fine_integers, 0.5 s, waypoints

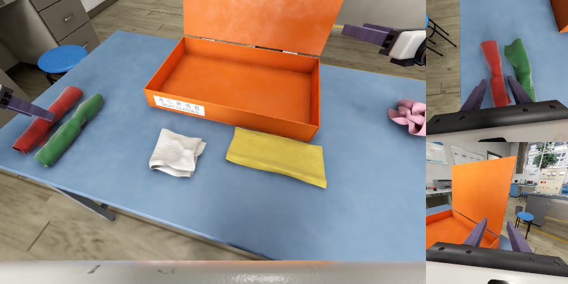R 686 -382 202, 91 35 -23, 33 -94 -12, 58. L 527 489 51, 38 -11 -92, -26 -96 1, 62. Base. Head 0 55. Camera 142 0 460, 57 0 -82, 0 -100 0
68586,-38234,20206,-22387,-2704,-17274,5759,52695,48914,5056,29886,-3992,6202,6171,0,0,0,-8,9590

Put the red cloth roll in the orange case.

67072,-38016,19886,-23236,-2779,-16833,5759,52819,48862,4827,29884,-3998,6217,6171,-4,-9,-3,-2,9589
